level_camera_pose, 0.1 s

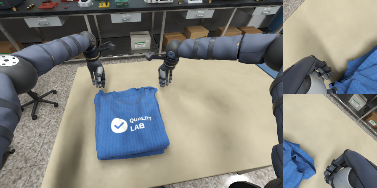R 115 474 484, 4 93 -37, -12 37 92, 0, tips 14 43 123, 21 52 126, 4 52 124, -13 51 121, -28 53 109. L -212 463 470, 8 72 -69, 9 -70 -71, 26, tips 15 -26 124, 21 -68 126, 4 -67 125, -12 -68 122, -27 -70 109. Base. Head -7 49. Camera 547, 0 75 66, 100 0 0
R529618371504593463488537592000t500500500i500500500m500500500r500500500l500500500 L447616367508572431509430429026t500500500i500500500m500500500r500500500l500500500 B500500500 E500500

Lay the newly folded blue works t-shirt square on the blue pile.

R529619371504593463488537592000t500503499i500497499l500501500 L447616367508571430509430430026
